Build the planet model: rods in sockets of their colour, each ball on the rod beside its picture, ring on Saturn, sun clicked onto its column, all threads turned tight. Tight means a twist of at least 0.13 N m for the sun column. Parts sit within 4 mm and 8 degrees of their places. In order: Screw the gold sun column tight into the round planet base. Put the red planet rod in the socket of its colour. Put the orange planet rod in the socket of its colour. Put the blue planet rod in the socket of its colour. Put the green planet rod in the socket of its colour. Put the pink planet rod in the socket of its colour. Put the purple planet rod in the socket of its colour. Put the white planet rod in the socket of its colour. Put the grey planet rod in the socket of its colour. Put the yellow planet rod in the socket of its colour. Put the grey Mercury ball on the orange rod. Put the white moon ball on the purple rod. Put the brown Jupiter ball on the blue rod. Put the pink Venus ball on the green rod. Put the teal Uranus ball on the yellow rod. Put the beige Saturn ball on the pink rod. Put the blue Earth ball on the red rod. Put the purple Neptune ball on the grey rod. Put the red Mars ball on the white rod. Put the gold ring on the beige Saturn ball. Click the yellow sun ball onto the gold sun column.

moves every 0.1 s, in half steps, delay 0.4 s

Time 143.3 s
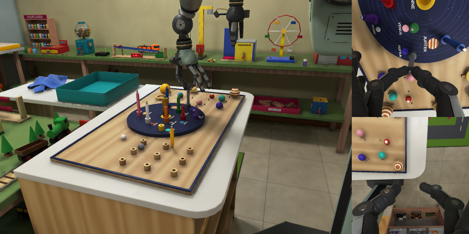C524 R563548564499600499529501596031t500475645i523602629m500523646r477602629e632465585 L510582512507600494421509561002t500510644i523415641m500490646r477415641e518480448

L500472490i500499499r500499499
L494468460t500503500i500490494m500498501r500491494
L488470424i500488492m500498501r500488492e461464434
L482478402t500502500i500488493r500487491
L481488396i500491494m500498501r500490492
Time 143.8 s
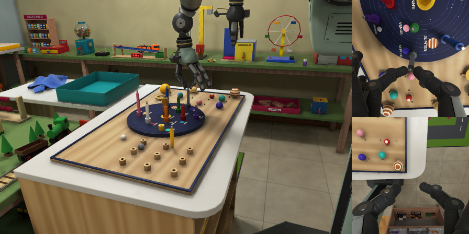C524 R563548564499600499529501596031t500475645i523602629m500523646r477602629e632465585 L510580512507600494422509561009t500514644i523417642m500488645r477416642e518479448

L483498398i500493495r500493494
L482500400i500495495r500495496
L483502398i500496496
L483502398
L481504398e487490417
